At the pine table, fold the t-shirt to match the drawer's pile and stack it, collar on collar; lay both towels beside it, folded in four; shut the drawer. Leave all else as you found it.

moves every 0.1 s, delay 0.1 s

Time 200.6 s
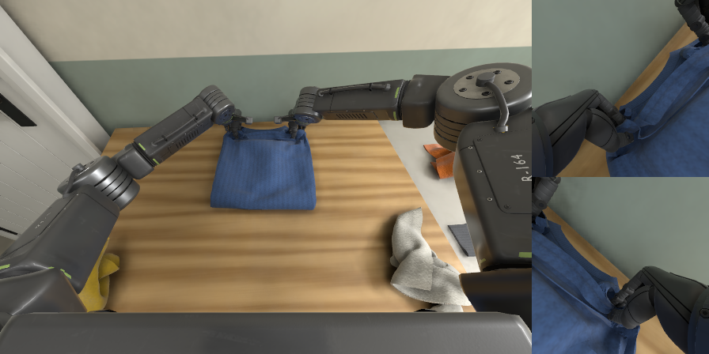C555 R524622378500600500495500600004t512522605i519538604m504539606r489539602l477540592e575547307 L477623379500600500487500401004t514478604i517462604m503461605r489461602l477460592e424584299 E500554

hold
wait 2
R500500497502500500500 L500498497502500500500
R500494496504500500500 L500492497504500500500
R500488496505500500500 L500487496505500499500
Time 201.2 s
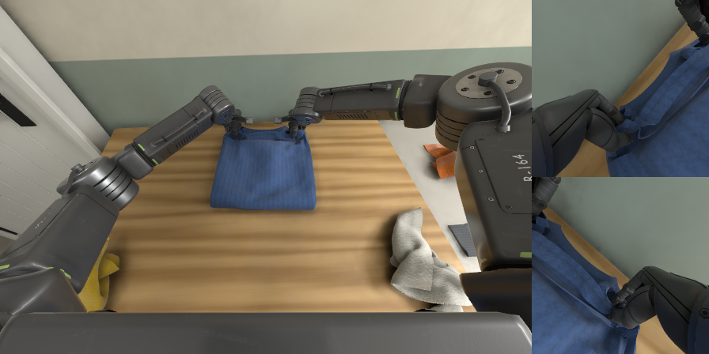C555 R524622378500600501495499600004t512522605i519538604m504539606r489539602l477540592e576547306 L477622379500600501488501401004t514478604i517462604m503462605r489461602l477460592e423584299 E500554

R500483496506500500500 L500482496506500499500
R501480495506500501500 L500480495506500499500
R501480495507500501500 L500480496507500499500e492494499
R500481496506500500500 L500480496506500499500
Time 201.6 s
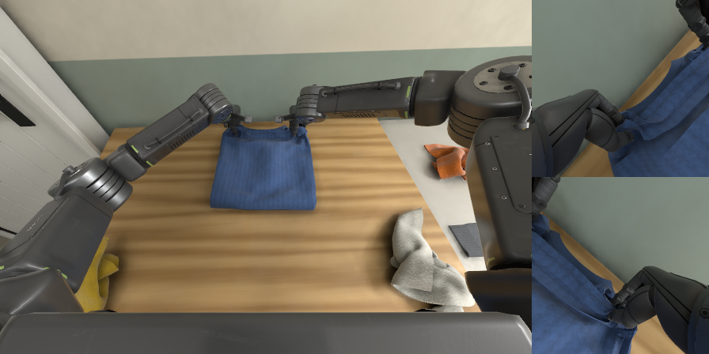C555 R524617376499600508495492600004t512522605i519538604m504538606r489539602l477540592e579544305 L477617377501600508487508401003t514478604i517462604m503462605r489461602l477460592e421584298 E500554

R500482497506500500500 L499482496506500499500
R500487497 L500487497
R500492498
L500497499
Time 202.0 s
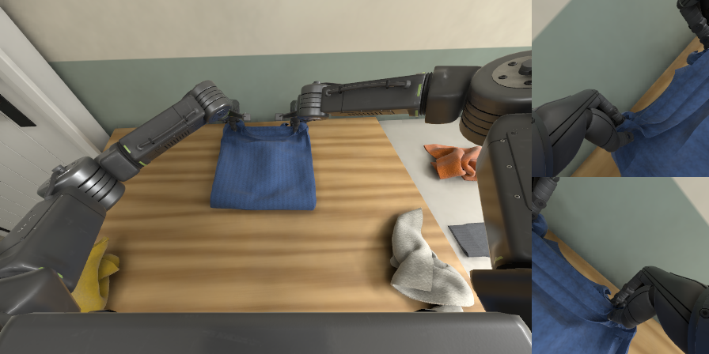C555 R524612376499599514495486599004t512522605i519538604m504538606r489539602l477540592e581542304 L477612377502599513488514402003t514478604i517462604m503462605r489461602l477460592e418583297 E500554

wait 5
R500500499
hold
hold
R501504492505500500500e503502499 L500503492505500500500
R502509485510500500500 L499508485510500499500
